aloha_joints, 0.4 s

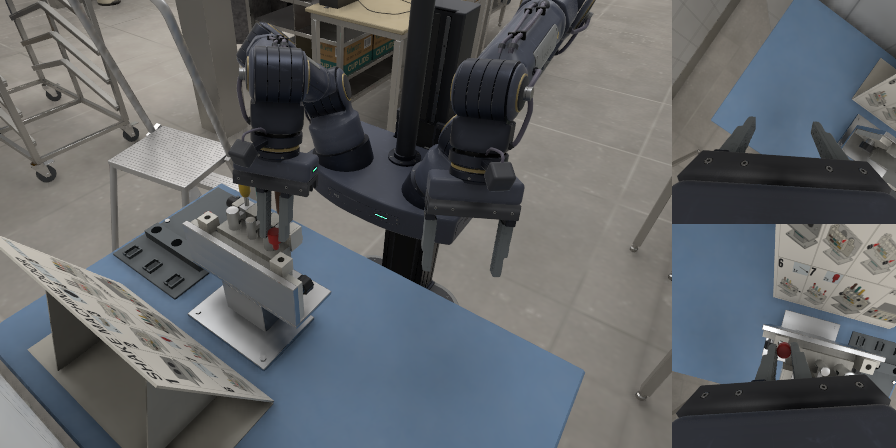R joints -27 62 43 34 -57 93 26, 586 112 251, 24 9 -97, 34 -94 0, 19. L joints -12 10 -18 83 -26 68 28, 496 369 266, 29 17 -94, 50 -86 0, 80. Torso joints 500. Base. Camera 941 491 710, -60 -45 -66, -60 80 0
[-0.211, 0.176, -0.312, 1.448, -0.457, 1.184, 0.487, 0.73, -0.469, 1.080, 0.744, 0.600, -0.994, 1.621, 0.455, 0.17, 0.500, 0.000, 0.000, 0.000]

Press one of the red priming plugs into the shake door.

[-0.210, 0.176, -0.312, 1.448, -0.456, 1.184, 0.486, 0.73, -0.465, 1.095, 0.735, 0.635, -0.993, 1.583, 0.483, 0.00, 0.500, 0.000, 0.000, 0.000]
